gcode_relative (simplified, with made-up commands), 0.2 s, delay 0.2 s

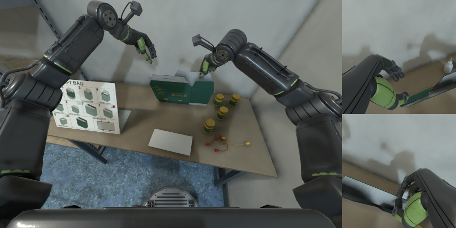R 608 -147 1085, 13 23 -96, 97 -24 7, 0, tips 17 37 107, 20 49 106, 6 45 62, -10 43 56, -22 42 51. L 644 90 1154, -1 -41 -91, -98 18 -7, 31, tips 15 -24 124, 24 -70 126, 6 -70 125, -10 -40 66, -22 -39 60. Base. Head 0 50. Camera 102 0 1394, 64 0 -77, 0 -100 0

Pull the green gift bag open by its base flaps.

T1 G91 G1 X0.4 Y0.1 Z1.7 A0.5 B0.1 C0.0 S0.0
T2 G91 G1 X0.0 Y0.0 Z0.0 A0.0 B0.0 C0.0 S30.9
